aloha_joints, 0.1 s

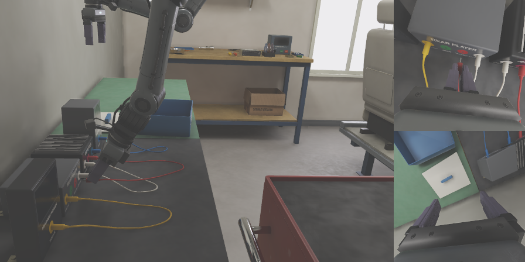R joints 28 -11 -29 84 11 -114 21, 515 3 375, 0 0 -100, 0 100 0, 94. L joints 7 64 -83 79 21 -24 -83, 283 509 60, 52 18 -84, 33 -95 -1, 11. Torso joints 784. Base. Camera -149 1301 511, 17 -93 -33, -98 -20 4
[0.120, 1.108, -1.449, 1.386, 0.363, -0.426, -1.442, 0.12, 0.485, -0.194, -0.507, 1.468, 0.191, -1.989, 0.360, 1.00, 0.784, 0.000, 0.000, 0.000]

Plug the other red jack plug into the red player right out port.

[0.135, 1.092, -1.457, 1.336, 0.347, -0.362, -1.465, 0.00, 0.484, -0.194, -0.506, 1.468, 0.191, -1.989, 0.359, 1.00, 0.784, 0.000, 0.000, 0.000]
